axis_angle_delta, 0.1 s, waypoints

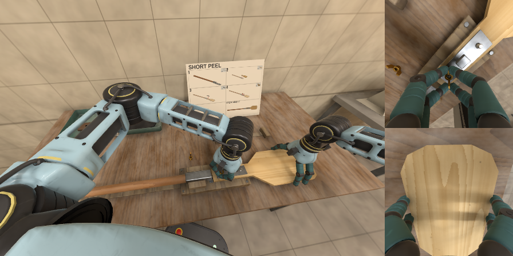R 470 -280 861, 0 0 -100, -90 -43 0, 112, tips 19 -74 125, 19 77 124, -19 78 123, -19 -75 124. L 347 -26 892, 0 0 -100, -38 -92 0, 0, tips 19 6 130, 19 -7 131, -19 -6 130, -19 7 131. Base. Head 17 49. Camera 128 22 1359, 63 20 -75, 30 -96 0

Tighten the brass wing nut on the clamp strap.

right position: 0.0 0.0 -0.2; rotation: 0.14 -0.04 -0.99 0.7; thumb: 0.0 3.1 0.8; index: 0.0 -4.2 1.0; middle: 0.0 -4.4 1.0; ring: 0.0 2.5 0.7
left position: -0.1 0.0 0.0; rotation: 0.00 0.00 -1.00 40.0; thumb: 0.0 -2.4 -1.5; index: 0.0 3.6 -2.7; middle: 0.0 3.3 -2.5; ring: 0.0 -3.5 -2.6
base: 0.0 0.0 0.0
head: -0.3 0.0
